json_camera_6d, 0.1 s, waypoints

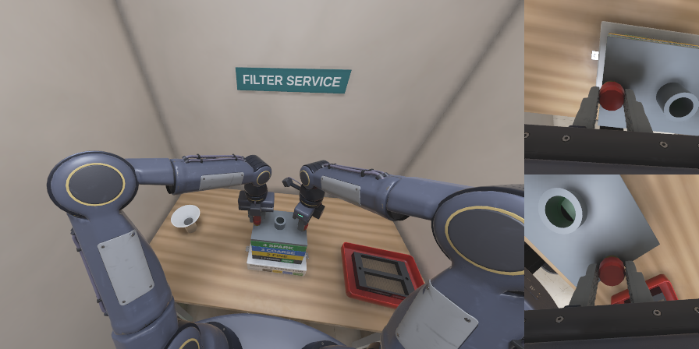R 145 170 608, 0 76 65, 60 -52 60, 33. L -18 158 622, 0 76 65, 100 5 -6, 29. Base. Camera 1539, 0 -76 -65
{"right": {"position": [0.145, 0.170, 0.608], "rotation": [-0.796, -0.391, 0.462, 0.605, -0.518, 0.605], "gripper": 0.033}, "left": {"position": [-0.018, 0.158, 0.622], "rotation": [0.076, -0.653, 0.753, 0.997, 0.050, -0.058], "gripper": 0.029}, "base": [0.000, 0.000, 0.000]}

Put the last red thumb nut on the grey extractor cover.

{"right": {"position": [0.145, 0.170, 0.608], "rotation": [-0.796, -0.391, 0.462, 0.605, -0.520, 0.603], "gripper": 0.037}, "left": {"position": [-0.017, 0.157, 0.622], "rotation": [0.076, -0.653, 0.754, 0.997, 0.050, -0.058], "gripper": 0.039}, "base": [0.000, 0.000, 0.000]}
